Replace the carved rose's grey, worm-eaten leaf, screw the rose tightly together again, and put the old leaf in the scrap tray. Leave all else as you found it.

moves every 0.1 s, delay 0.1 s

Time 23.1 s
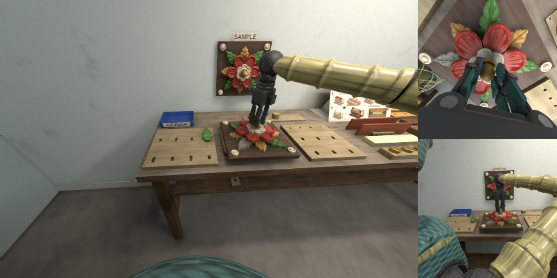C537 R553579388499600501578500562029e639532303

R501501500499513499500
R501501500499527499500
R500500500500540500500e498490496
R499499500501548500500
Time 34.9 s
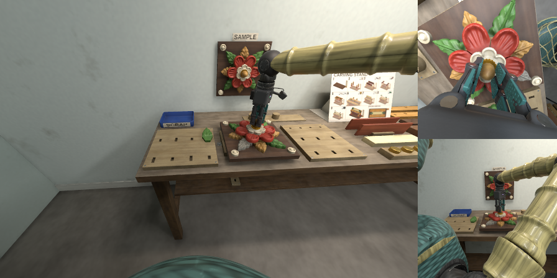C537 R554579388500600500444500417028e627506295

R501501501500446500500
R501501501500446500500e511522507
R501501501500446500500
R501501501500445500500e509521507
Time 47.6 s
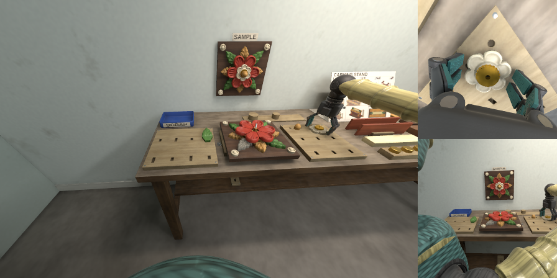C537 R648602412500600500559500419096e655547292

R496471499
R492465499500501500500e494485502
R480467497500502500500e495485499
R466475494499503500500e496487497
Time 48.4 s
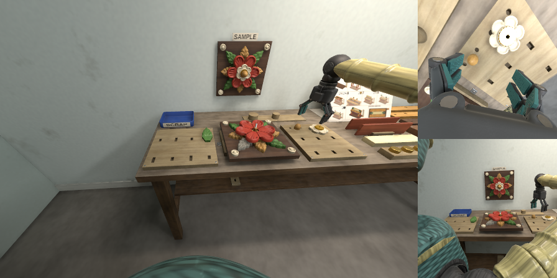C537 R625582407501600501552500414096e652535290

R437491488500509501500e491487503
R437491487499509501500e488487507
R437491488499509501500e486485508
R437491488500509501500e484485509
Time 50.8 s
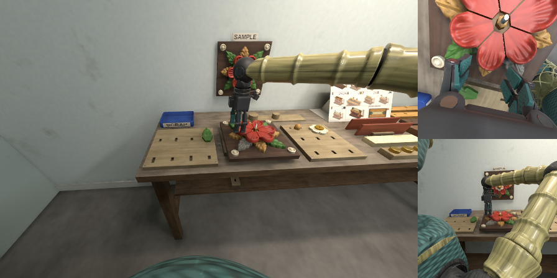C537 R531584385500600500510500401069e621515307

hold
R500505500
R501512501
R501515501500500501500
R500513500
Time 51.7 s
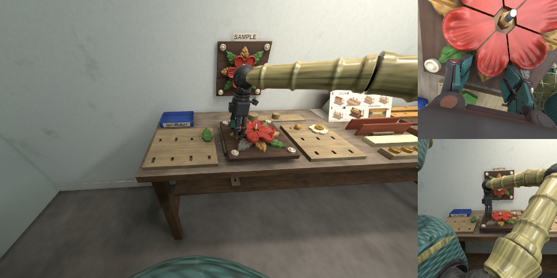C537 R531590386500600500510500401069e622518308

R500500500500500500473
hold
hold
hold
R500497500
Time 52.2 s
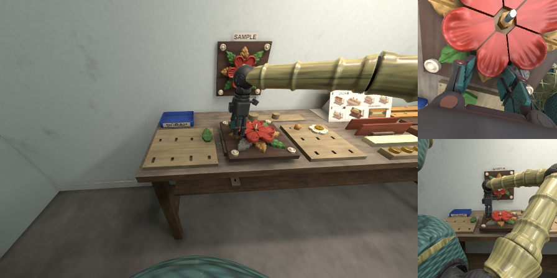C537 R532590386500600500510500401057e622518308

R500491500e500499499
R499482500e499496498
R500472500e497490495
R501465500500501499500e496487493
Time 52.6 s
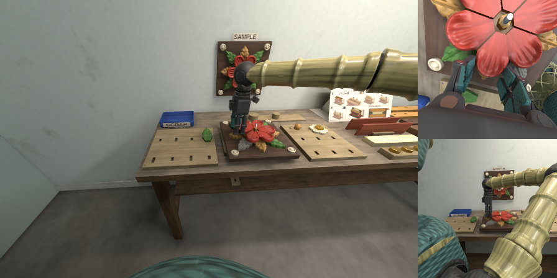C537 R531586386499600500510500401056e622517307

R504464500500502499500
R511470502500504500500
R524479505500509500500
R537490507500515500500e515498487
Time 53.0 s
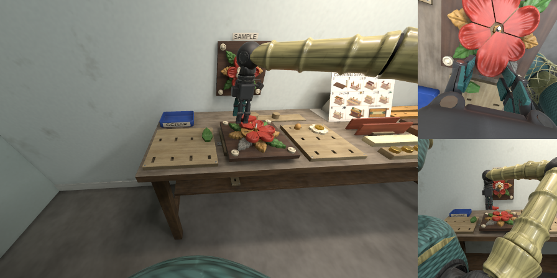C537 R534571386500600500507500400056e621511304

R546499508500521500500e520502486
R552505509500526500500e521502484
R554507510500530500500e519501484
R555507510500532499500e517501484
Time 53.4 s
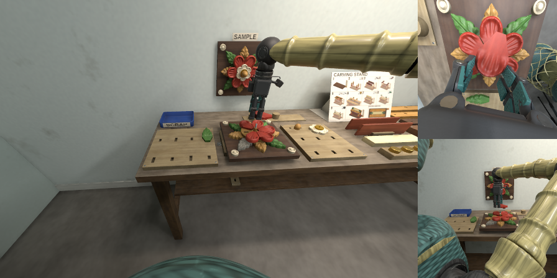C537 R550570390500600500482500402056e629511297

R555507510500534499500e515501485
R555507510500534499500e513501487
R555506509500534499500e512501488
R555506510500534499500e511502490
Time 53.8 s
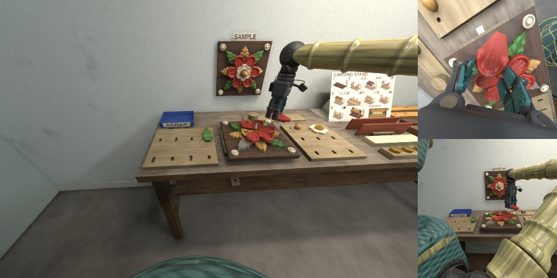C537 R577573395499600500433499426056e636512291

R555506510500532499500e510503491
R553508510500529499500e509504493
R549509509500525499500e508505495
R543512508500520499500e507507497
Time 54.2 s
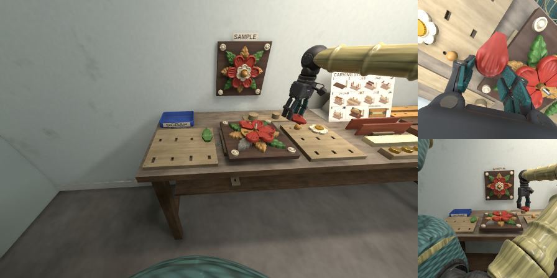C537 R600576400499600500406499466056e641514287

R534519506501514499500e507509499
R522527504501509499500e507511501
R510534502e507513503
R502535500e506513504
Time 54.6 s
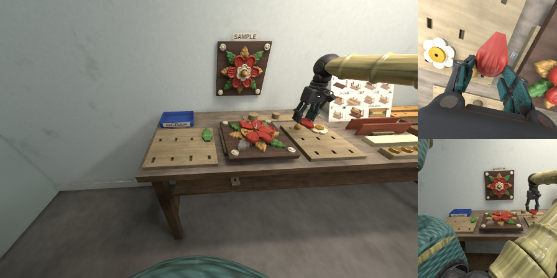C537 R616584403500600500401500489056e644518287

R500529500
R499519499500500500500
R499509499
hold
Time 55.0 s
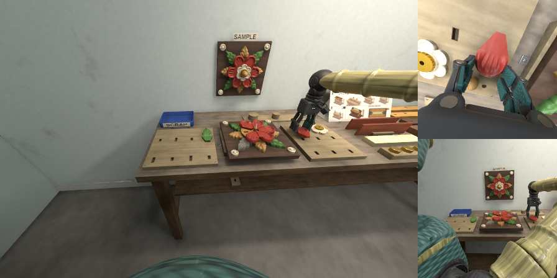C537 R617597403500600500400500490056e646522288

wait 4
R499499500
hold
hold
hold
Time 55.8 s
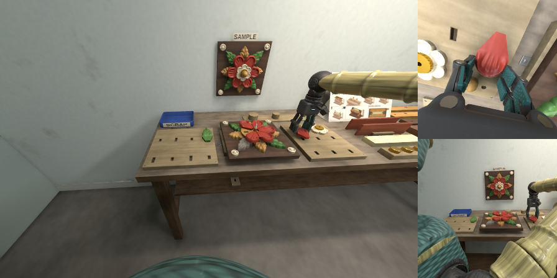C537 R616597403500600500400500490056e646522288

R500501500
R500503500
R500504500
R500503500
hold
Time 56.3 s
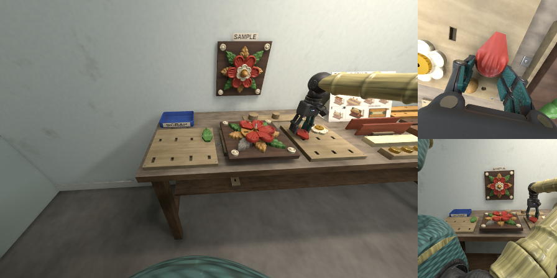C537 R617599403500600500400500490056e646522289

R499501500
R499501500
hold
R500501500
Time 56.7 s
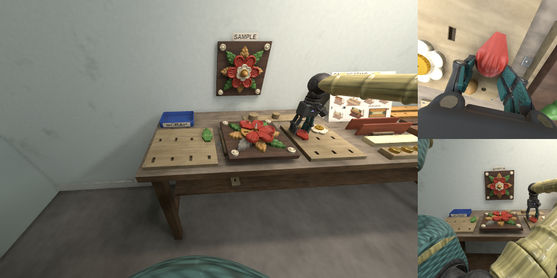C537 R617599403500600500400500490056e646523289

hold
R499503500
R499504500
R500505500
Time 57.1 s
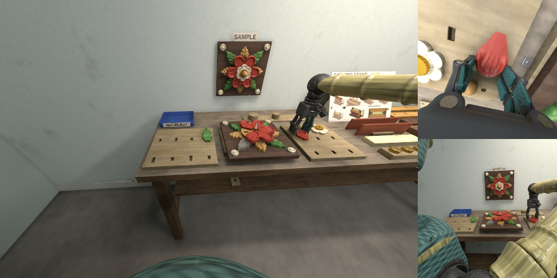C537 R617600403500600500400500490056e646523289

R500504500
R499503500
hold
hold
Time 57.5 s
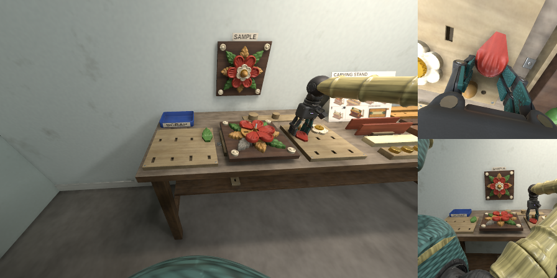C537 R617602403500600500400500490056e646523289

R499500500500500500513
hold
R500500500
hold
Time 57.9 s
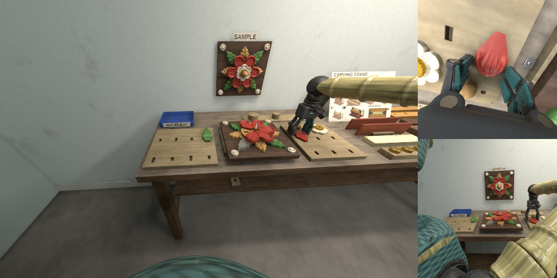C537 R617602403500600500400500490070e646523289

R500497500
R499489500
R499479500
R499471500e497491496
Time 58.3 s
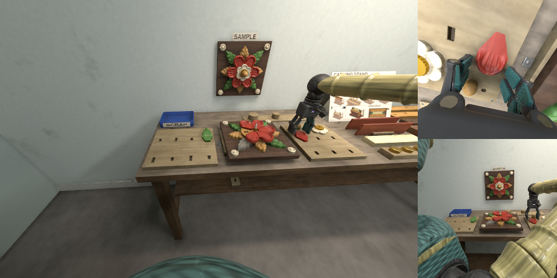C537 R617599403500600500401500490070e646523289

R498468499500501500500e497490496
R495472499500504500500e496490497
R490478497500508500500e494488498
R484484496500513500500
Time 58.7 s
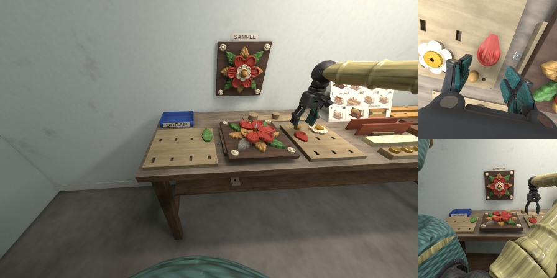C537 R615587403500600500400500494070e644518287

R477488494500521500500
R470491492500531500500
R465493490500539500500e484478498
R464496490500543500500e482478498
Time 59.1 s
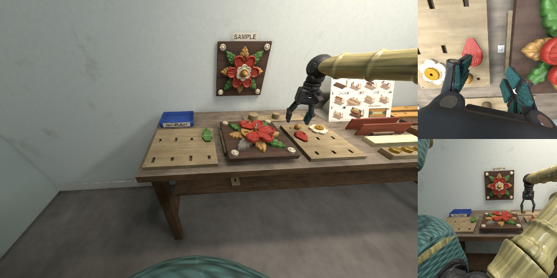C537 R605582399500600500405500532070e640510286

R465498490500544500500e479476499
R465498490500544500500e476475499
R464497490500543500500e474474499
R462498489500542501500e472474499
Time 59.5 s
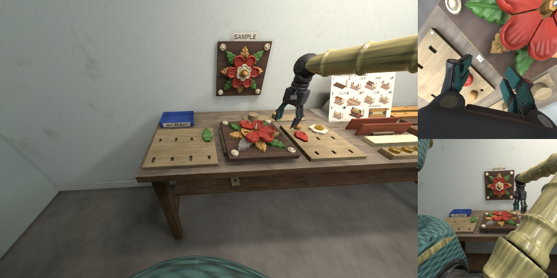C537 R589581395501600500445500584070e631500285

R465501490500536501500e474478499
R474505493500524500500e481486501
R485507496500513500500
R494505498
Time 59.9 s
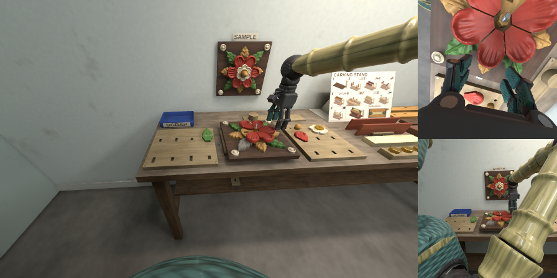C537 R577583391500600500488500599070e620491285

hold
R500499500
hold
R500502500
R500508498500501500500
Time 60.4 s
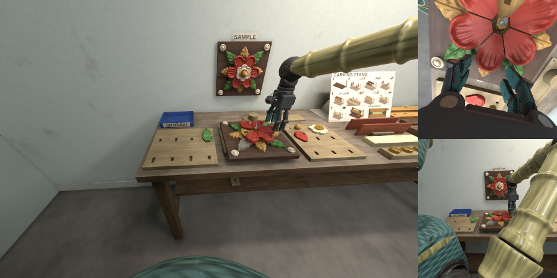C537 R576584390500600500490500599070e619490285

R500513498
R500513499500501500500
R500510499
R499505499
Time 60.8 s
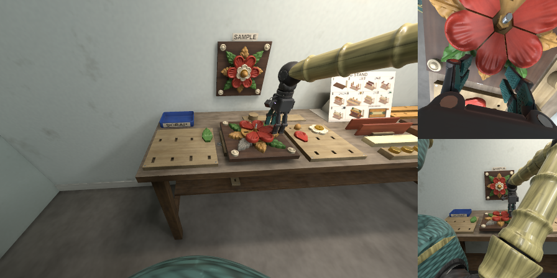C537 R576588390500600500491500600070e619491286

hold
hold
hold
R500500500500500500472
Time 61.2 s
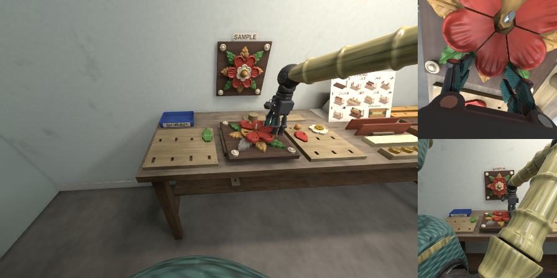C537 R576590390500600500491500600070e619491286

hold
hold
hold
R500497500
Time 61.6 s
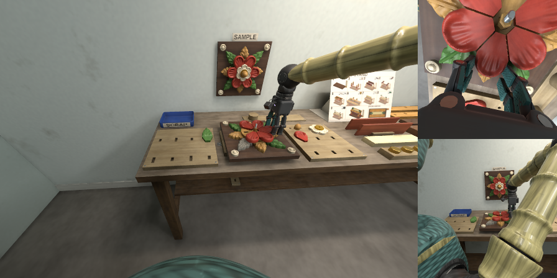C537 R576590390500600500491500600056e619491286

R500491500
R500483500e502498495
R501476500500499500500
R505475498500497500500
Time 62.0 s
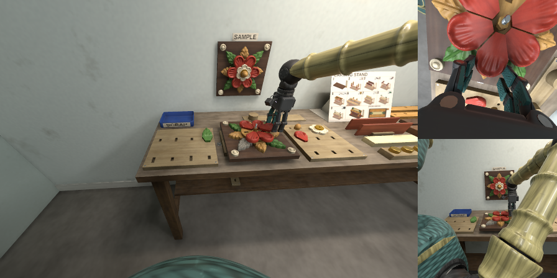C537 R576584390500600500491500600056e619490285

R510478496500492500500
R518485494500485500500
R526492493500477500500e527512488
R531498491499470500500e533518487
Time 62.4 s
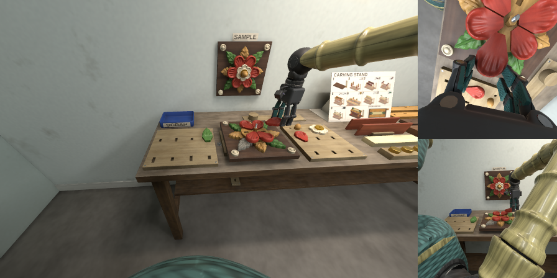C537 R582576388500600500474500597056e623489280

R533502490499465500500e533521487
R531504490500463500500e532521487
R530504490500463500500e530521487
R531504490500462500500e528521487
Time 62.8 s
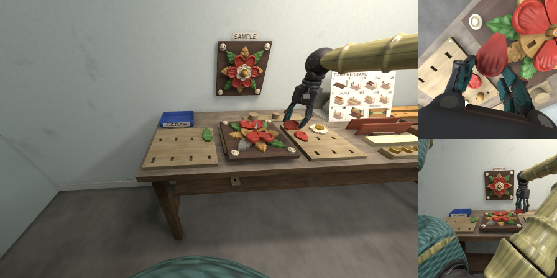C537 R596577384499600500429499570056e637498275

R531504490500462499500e527521487
R531505490500463499500e525521487
R531508490499465500500e524522487
R530512490499470500500e521521487
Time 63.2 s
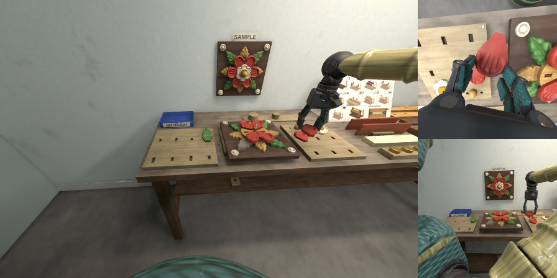C537 R609579380500600500402499521056e649507269

R524517492500478500500e517517490
R516522495500486499500e512514495
R508527498500493499500e508512500
R503531499e506512503
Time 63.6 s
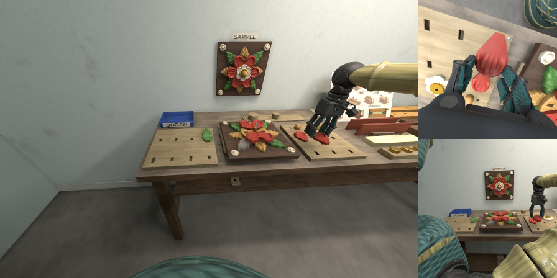C537 R618586377499600500400499492056e657515265

R500528499
R499520499
R499509500
hold
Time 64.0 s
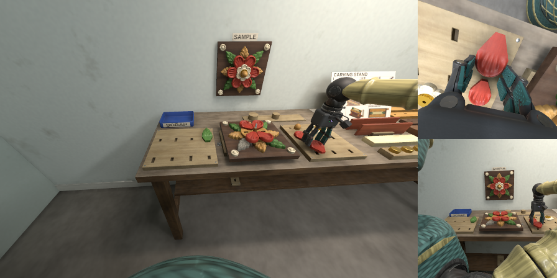C537 R619598377500600500400500490056e659519266

hold
hold
R499500499
R498501498
R498502498
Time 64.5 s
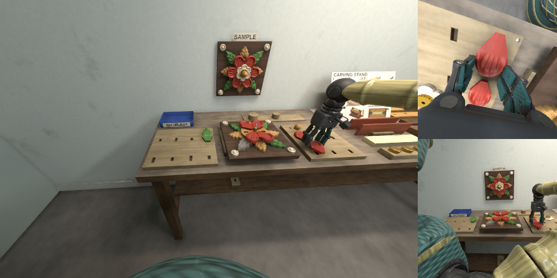C537 R619599377500600500400500491056e659519266

R499502499
R499502500
hold
R499501500
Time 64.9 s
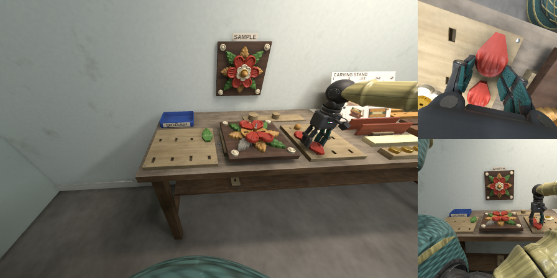C537 R619600377500600500400500491056e659519266

hold
R500501500
R500501500
R500503500
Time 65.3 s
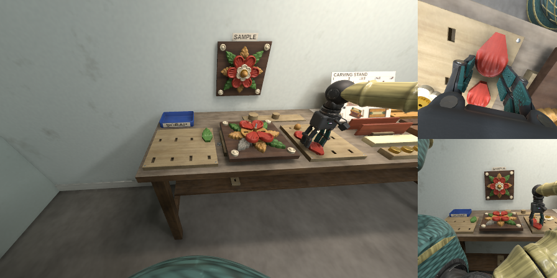C537 R619600377500600500400500491056e659519266

R499504500
R499504500
R499504500
hold
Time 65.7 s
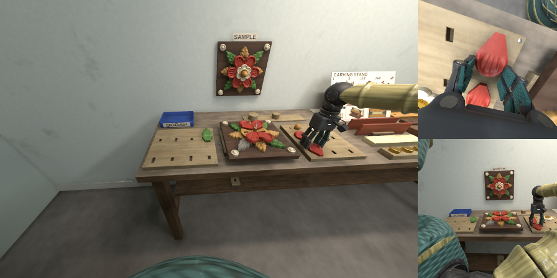C537 R619602377500600500400500491056e659520266

hold
R500501500500500500517
hold
hold
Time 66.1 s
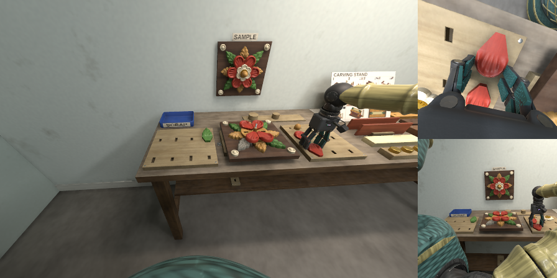C537 R619602377500600500400500491070e659520266

hold
R499496500
R499488500
R499477500
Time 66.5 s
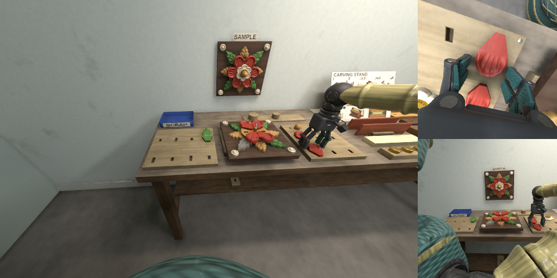C537 R619602377500600500400500491074e659520266

R499465500e496490495
R497461500499500500500e494489497
R491465502498500500500e490487503
R481472504496500499500e485486512
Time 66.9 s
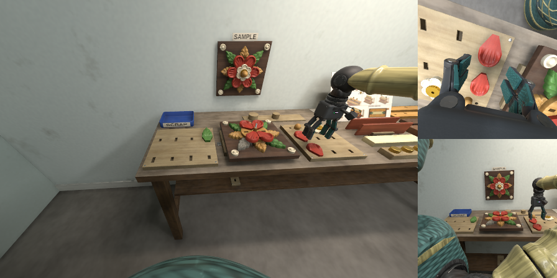C537 R618589377499600500400499491074e657515264

R471479505493500499500e479485521
R461483506489500499500e472485531
R450486508485500499500e462486543
R443487509481500499500e453487551
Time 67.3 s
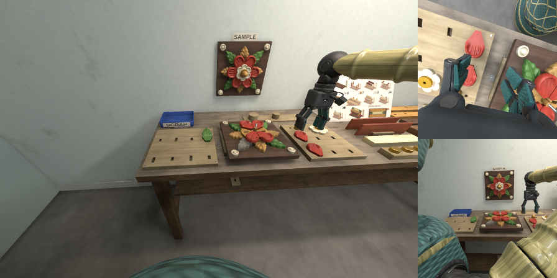C537 R604578379501599487400500491074e648509273

R440488509479500498500e448492555
R439487509478500498500e446498555
R440487509478500498500e444503552
R442488509480500499500e442501545
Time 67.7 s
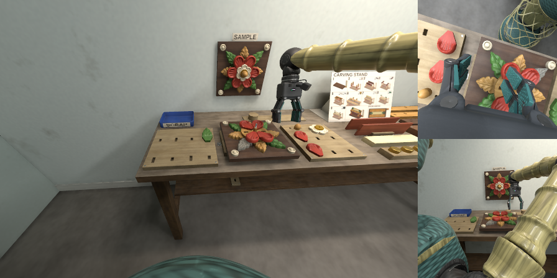C537 R578572382504590457400500491074e627506295

R448492507484500499500e438492534
R458497506488500499500e442489524
R469505504492500499500e461498518
R481516503495500500500e481507514
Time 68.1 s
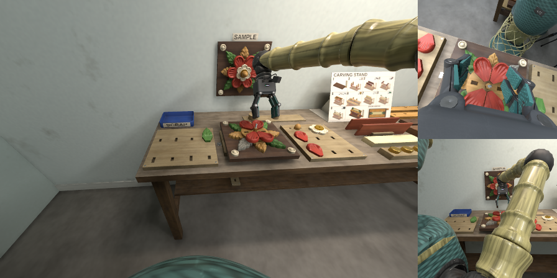C537 R560569385506579440400500491074e601503310

R491527502e494512511
R496531501e501512508
R498528500e503510506
R500519499
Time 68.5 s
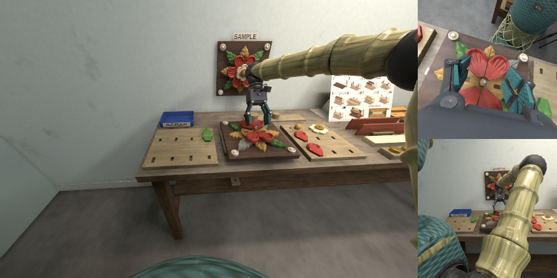C537 R554581385506576436400500491074e596507315

R500510499
hold
hold
R500507502
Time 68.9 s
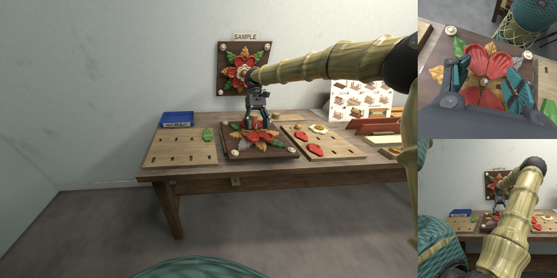C537 R554585385506577436400500491074e596509316

R500513503
R500511502
hold
hold
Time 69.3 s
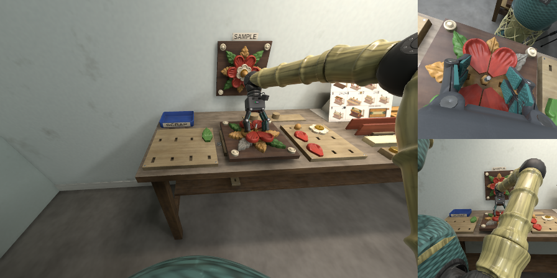C537 R554588386506577436400500491074e596511317

hold
hold
hold
R499499500500500500480
hold
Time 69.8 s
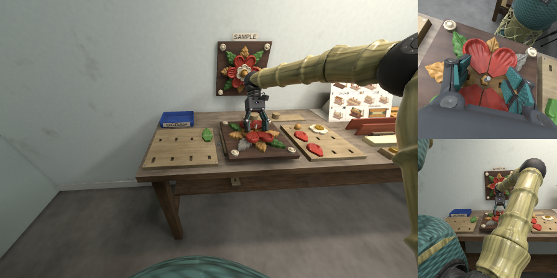C537 R554588386506577436400500491074e596511317

hold
R500500500
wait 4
R500501500
hold
hold
R500495500
R500487500
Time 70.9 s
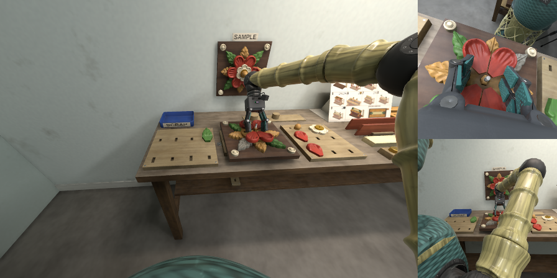C537 R554588386506577436400500491064e596511318

R500475500e499492495
R499465500e498489494
R497463500e495488494
R493466499e484483494
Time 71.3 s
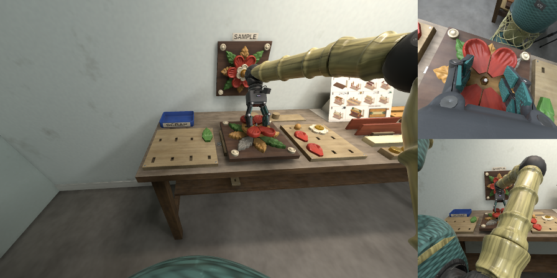C537 R554579386506577436400500491064e596508315

R482476498e473481495
R470485497e473486499
R460496497e475494504
R455504497e476499507
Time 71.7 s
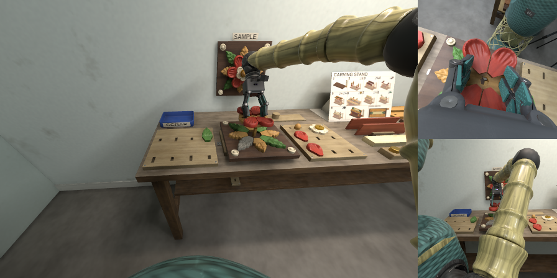C537 R548569386506577436400500491064e587500313

R451507496e474501508
R449507495500500500500e473502508
R449508495e473503508
R450508495e472504508
